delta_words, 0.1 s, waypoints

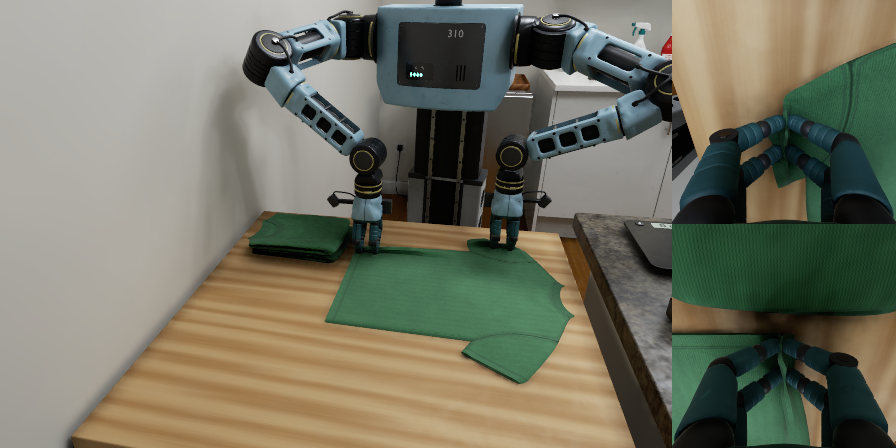R 63 562 1061, 0 100 0, 22 0 97, 0, tips 19 -10 128, 19 6 126, -19 8 127, -19 -8 127. L 373 562 1071, 0 100 0, -22 0 -98, 0, tips 19 10 128, 19 -6 126, -19 -8 127, -19 8 127. Base. Camera 1425, -1 43 90, 100 2 0

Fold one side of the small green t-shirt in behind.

R down 2 near 4 tipaway 0 close 1t500518491i500475484m500473483r500527483 L left 1 down 2 near 4 tipaway 0 close 1t500483492i500523486m500525485r500475485 B500500500
